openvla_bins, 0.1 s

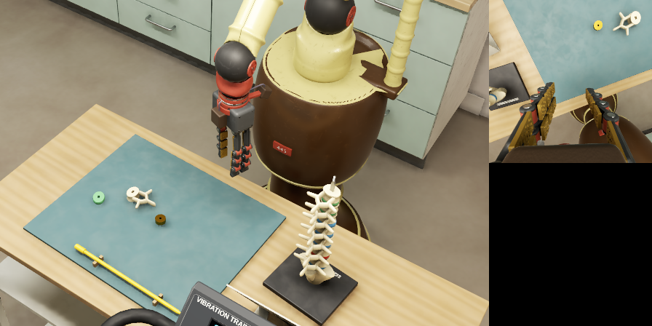R -30 -11 1658, -4 69 72, -59 -60 54, 52. Base. Camera 1417, 5 -70 -72

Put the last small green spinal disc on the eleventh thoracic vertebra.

111 130 135 127 133 132 100 128 128 128
